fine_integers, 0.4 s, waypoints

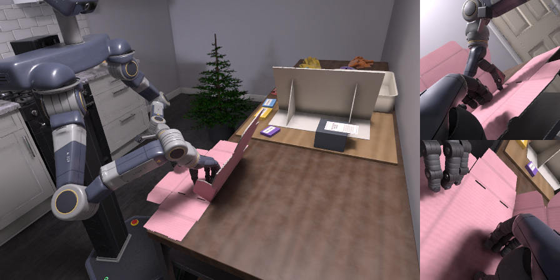R 476 -188 18, 9 -7 -99, 42 91 -3, 35, tips 15 21 124, 21 69 124, 4 73 125, -12 73 122, -27 75 109. L 356 -82 17, 42 -51 -75, -48 58 -67, 70, tips 15 -4 125, 21 -89 126, 4 -89 125, -12 -90 122, -27 -89 109. Base. Camera 640 -878 587, -16 86 -49, 99 14 -8
47621,-18811,1798,6547,29676,-798,3516,1534,2076,12411,2064,6900,12426,428,7285,12484,-1239,7268,12174,-2739,7456,10946,35568,-8230,1724,-9245,25682,-9782,6986,1512,-431,12465,2091,-8921,12555,400,-8913,12523,-1241,-8982,12160,-2729,-8893,10924,0,0,0

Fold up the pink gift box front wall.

47427,-19138,3,6503,29812,-1413,4258,1523,2091,12410,2364,8400,12726,429,7351,12462,-1236,7188,12170,-2733,7473,10946,38383,-8878,6159,-10866,25352,-8504,6072,1477,-511,12422,2087,-8914,12553,397,-8850,12522,-1246,-8943,12161,-2798,-9179,10814,-11,15,4
